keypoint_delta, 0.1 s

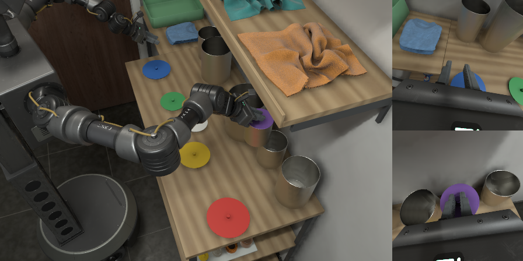R 210 913 795, 75 61 25, 32 0 -95, 13. L -214 1073 1440, 77 61 21, 26 0 -96, 29. Camera 1207, -1 78 62, 100 1 0

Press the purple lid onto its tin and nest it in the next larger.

R549520505504499493497499518 L500500501
